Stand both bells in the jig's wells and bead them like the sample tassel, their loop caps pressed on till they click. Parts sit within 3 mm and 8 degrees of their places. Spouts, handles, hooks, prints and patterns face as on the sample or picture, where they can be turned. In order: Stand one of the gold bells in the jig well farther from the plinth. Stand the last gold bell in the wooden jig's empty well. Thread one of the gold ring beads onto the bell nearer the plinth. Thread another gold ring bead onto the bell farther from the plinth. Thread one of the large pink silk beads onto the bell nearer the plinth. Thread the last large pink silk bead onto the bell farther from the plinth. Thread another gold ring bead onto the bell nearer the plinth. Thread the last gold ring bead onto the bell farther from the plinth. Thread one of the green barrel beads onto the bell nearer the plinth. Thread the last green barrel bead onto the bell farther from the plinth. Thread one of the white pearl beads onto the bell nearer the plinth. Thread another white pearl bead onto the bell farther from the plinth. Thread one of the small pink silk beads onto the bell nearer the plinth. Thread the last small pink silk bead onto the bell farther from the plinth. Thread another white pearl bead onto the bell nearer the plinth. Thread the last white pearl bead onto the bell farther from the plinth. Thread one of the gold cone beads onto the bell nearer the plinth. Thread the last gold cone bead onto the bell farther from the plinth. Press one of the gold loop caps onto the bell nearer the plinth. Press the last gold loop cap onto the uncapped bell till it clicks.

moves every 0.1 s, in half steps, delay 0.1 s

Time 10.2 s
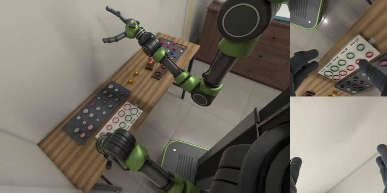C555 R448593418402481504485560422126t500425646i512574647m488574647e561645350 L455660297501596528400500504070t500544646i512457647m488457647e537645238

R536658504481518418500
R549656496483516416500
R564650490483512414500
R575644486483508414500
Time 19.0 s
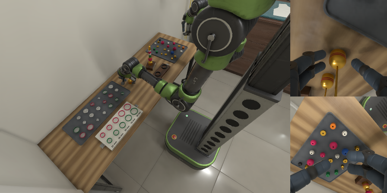C555 R561663502483598497520500402024t500479629i512520631m488520631e612645419 L456694420507596527403500524043t500530646i512471647m488471647e534644344

Lt500498499i500502499m500502499
L502504500t500495498i500504499m500503499
Lt500494497i500504498m500504498
Lt500493498m500505499
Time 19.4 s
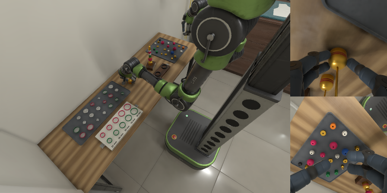C555 R561663502483598497520500402024t500479629i512520631m488520631e612645419 L456696422507596527403500524027t500522645i512478646m488478646e534644345

Lt500495499
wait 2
L508484501
L519468507
L549456522
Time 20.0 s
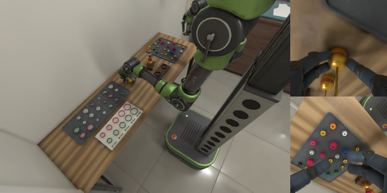C555 R561663502483598497520500402024t500479629i512520631m488520631e612645419 L457695422507596527403500524025t500521645i512479646m488479646e534644345

L581456537
L607460550
L620466558
L626468561
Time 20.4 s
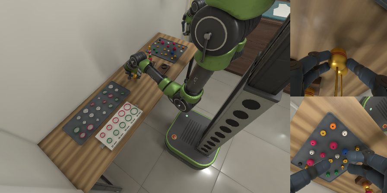C555 R561663502483598497520500402024t500479629i512520631m488520631e612645419 L468689428506596527403500524025t500521645i512479646m488479646e537645344

L628472561
L628474561
L630478561
L630484561
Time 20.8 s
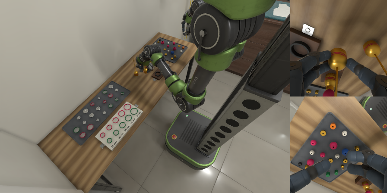C555 R561663502483599497520500402024t500479629i512520631m488520631e612645419 L488685437506596527403500524025t500521645i512479646m488479646e541645342

L630490561
L628500559
L625508556500500498500
L604512547
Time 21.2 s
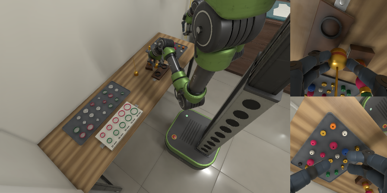C555 R561663502483598497520500402024t500479629i512520631m488520631e612645419 L507683447506596527403500524025t500521645i512479646m488479646e542645345

L581512535
L549506522
L527502510
hold
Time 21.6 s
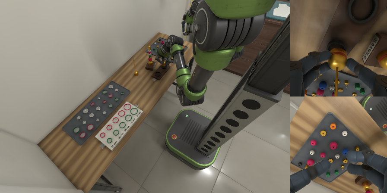C555 R561663502483598497520500402024t500479629i512520631m488520631e612645419 L520685453506596527403500524025t500521645i512479646m488479646e543644348

hold
hold
L500510498
L500520498
L499526496
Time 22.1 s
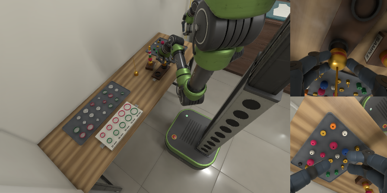C555 R561663502483598497520500402024t500479629i512520631m488520631e612645419 L520685453507596527403500524025t500521645i512479646m488479646e543644349

L499526496
L501522496
L500520498t500496499i500503500
L500514498t500499500i500501500m500501500
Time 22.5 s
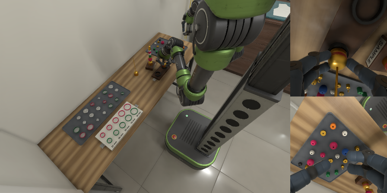C555 R561663502483598497520500402024t500479629i512520631m488520631e612645419 L520689453507596527403500524025t500521645i512479646m488479646e543644348

L500510498t500501500i500499500m500499500
Lt500502500i500498500m500498500
Lt500503500i500496500m500496500
Lt500504500i500495500m500495500
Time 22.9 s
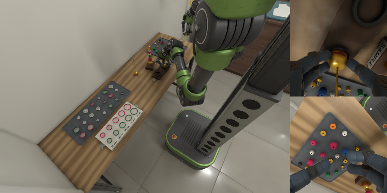C555 R561663502483598497520500402024t500479629i512520631m488520631e612645419 L520691453507596527403500524027t500522645i512478646m488478646e543644348

Lt500507500i500491501m500494500
Lt500506500i500493501m500495500
Lt500505500i500496500
L501496496i500499500
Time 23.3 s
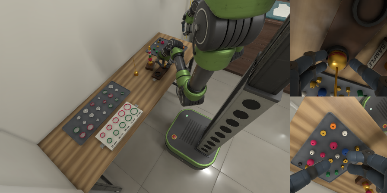C555 R561663503483598497520500402024t500479629i512520631m488520631e612645419 L520692453507596527403500524040t500529645i512471646m488472646e543644348

L499488484
L493476467
L483462445
L467452428
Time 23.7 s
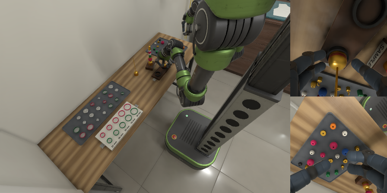C555 R561663502483598497520500402024t500479629i512520631m488520631e612645419 L520690451507596527403500524044t500531645i512470646m488470646e543645347

L439460425
L409472435
L383490447
L369500457
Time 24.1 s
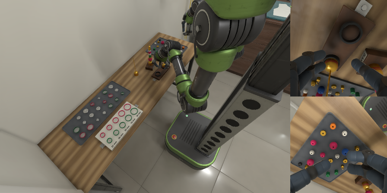C555 R561663502483598497520500402024t500479629i512520631m488520631e612645419 L512684441507596527403500524044t500531645i512470646m488470646e544645339

L364504462
L362506464
L362506464
L364508464
